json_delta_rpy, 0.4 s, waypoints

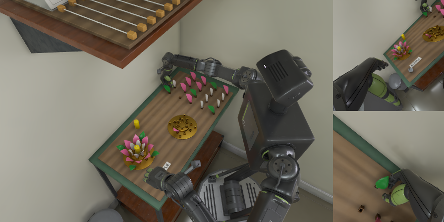R 428 -594 49, -45 31 -84, 69 -47 -55, 20, tips 15 30 125, 24 64 126, 6 65 126, -10 40 66, -21 39 59. L 461 200 311, 0 0 -100, -70 72 0, 96, tips 15 12 123, 21 -106 124, 4 -106 125, -13 -107 122, -28 -104 102. Base. Camera 409 547 1192, 3 -63 -78, -100 0 -4

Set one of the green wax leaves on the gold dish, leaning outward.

{"right": {"position": {"x": 14.2, "y": 19.8, "z": -4.3}, "rotation": {"roll": -0.5, "pitch": 0.5, "yaw": -0.1}, "grip": 0.06, "thumb": {"thumb_x": 0.0, "thumb_y": 7.0, "thumb_z": 0.0}, "index": {"index_x": 0.0, "index_y": -7.0, "index_z": 0.0}, "middle": {"middle_x": 0.0, "middle_y": -6.0, "middle_z": 0.0}, "ring": {"ring_x": 0.0, "ring_y": 0.0, "ring_z": -0.7}, "little": {"little_x": -0.4, "little_y": -0.3, "little_z": -0.7}}, "left": {"position": {"x": 0.3, "y": 0.5, "z": -0.2}, "thumb": {"thumb_x": 0.0, "thumb_y": -0.1, "thumb_z": 0.0}}, "base": {"forward": -0.2, "left": -0.1, "turn_left": 0.0}}
